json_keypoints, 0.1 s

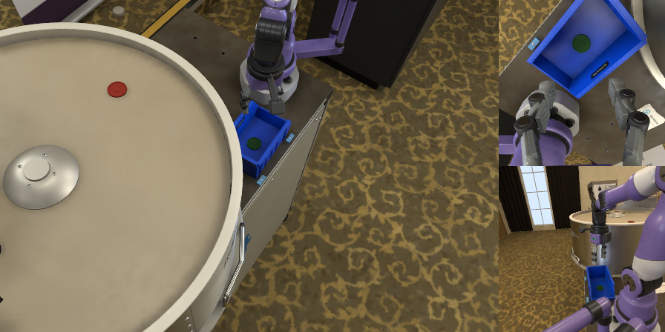R 187 -75 162, 0 0 -100, 7 -100 0, 53. Camera 730 -256 917, -47 15 -87, 20 98 6
{"arm": {"points": [187.5, -75.1, 282.5, 184.8, -39.3, 162.4, 189.9, -111.6, 162.6]}}

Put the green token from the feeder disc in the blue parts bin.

{"arm": {"points": [188.0, -75.4, 297.5, 183.8, -24.8, 177.4, 191.0, -126.2, 177.5]}}
